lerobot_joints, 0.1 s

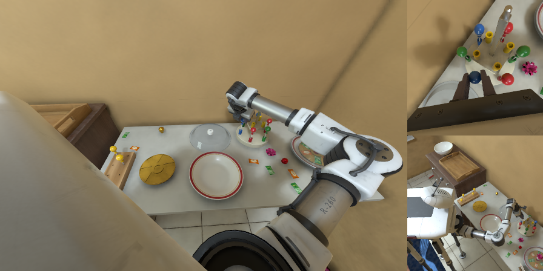R joints 28 101 -87 102 -110 86 82, 814 188 908, 53 -8 -85, -12 -99 2, 25. Torso joints 536. Base. Head 34 44. Camera 238 46 1332, 60 40 -69, 56 -83 0
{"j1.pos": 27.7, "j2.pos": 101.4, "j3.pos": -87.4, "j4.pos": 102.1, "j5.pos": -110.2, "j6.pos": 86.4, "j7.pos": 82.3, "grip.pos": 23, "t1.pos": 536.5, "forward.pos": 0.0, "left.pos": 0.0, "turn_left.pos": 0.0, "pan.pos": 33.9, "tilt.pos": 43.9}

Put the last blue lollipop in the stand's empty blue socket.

{"j1.pos": 27.6, "j2.pos": 101.0, "j3.pos": -87.9, "j4.pos": 102.2, "j5.pos": -110.6, "j6.pos": 86.1, "j7.pos": 82.6, "grip.pos": 18, "t1.pos": 536.4, "forward.pos": -0.1, "left.pos": 0.0, "turn_left.pos": 0.0, "pan.pos": 33.9, "tilt.pos": 43.9}
